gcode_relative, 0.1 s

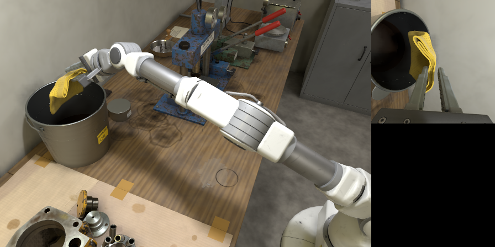R 883 -63 338, 86 -6 -50, 50 -4 87, 20. Camera 299 471 826, 27 -67 -69, -92 -40 3

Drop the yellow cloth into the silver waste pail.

G91 G1 X0.1 Y0.1 Z-16.1 A0.0 B0.0 C0.0 S11.1
